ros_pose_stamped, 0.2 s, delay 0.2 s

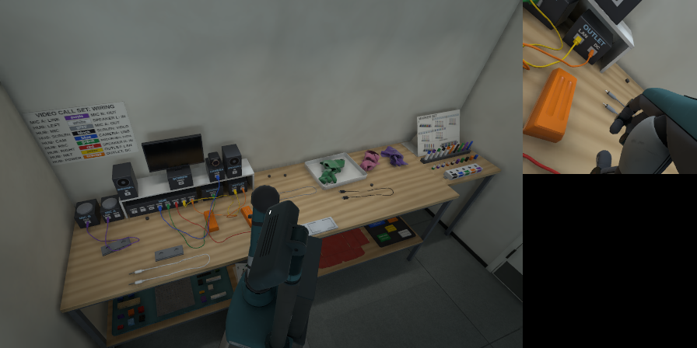R 149 -443 98, -8 -10 -99, 30 -95 7, 15, tips 17 26 106, 17 69 108, 6 43 74. Base. Camera -68 552 1282, 18 -73 -66, -96 -27 3
pose: {position: {x: 0.1491, y: -0.4428, z: 0.0978}, orientation: {x: 0.986, y: 0.152, z: -0.048, w: 0.045}}
gripper: {position: 0.0154}
thumb: {thumb_x: 0.0171, thumb_y: 0.0256, thumb_z: 0.1062}
index: {index_x: 0.0174, index_y: 0.0687, index_z: 0.1079}
middle: {middle_x: 0.0058, middle_y: 0.0433, middle_z: 0.0743}
base: {forward: 0.0000, left: 0.0000, turn_left: 0.000}

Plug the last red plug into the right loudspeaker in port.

pose: {position: {x: 0.0967, y: -0.4561, z: 0.0791}, orientation: {x: 0.922, y: 0.305, z: -0.225, w: 0.083}}
gripper: {position: 0.0152}
thumb: {thumb_x: 0.0171, thumb_y: 0.0254, thumb_z: 0.1062}
index: {index_x: 0.0174, index_y: 0.0688, index_z: 0.1079}
middle: {middle_x: 0.0058, middle_y: 0.0433, middle_z: 0.0744}
